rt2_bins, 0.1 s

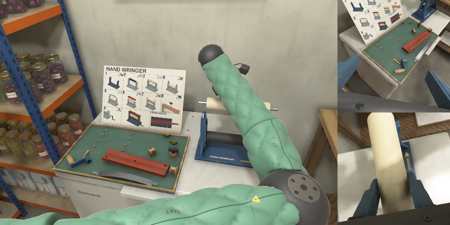R 609 -862 246, -17 -46 -87, -94 33 1, 43. L 693 -11 382, 18 -79 -59, -98 -19 -4, 110. Base. Camera -76 -567 735, 82 -5 -58, -10 -99 -6

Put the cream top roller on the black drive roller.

0 128 127 124 128 128 127 177 128 128 128 128 128 128 0 128 128 128
